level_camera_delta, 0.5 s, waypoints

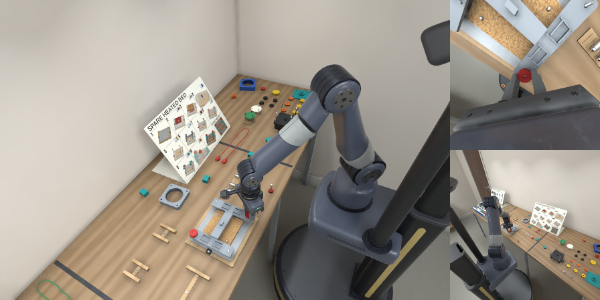R 36 875 567, 0 100 0, -44 0 90, 28. Base. Camera 1753, -4 70 72, 100 6 0

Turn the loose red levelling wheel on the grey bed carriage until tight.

R500499499500500501515 B500500500
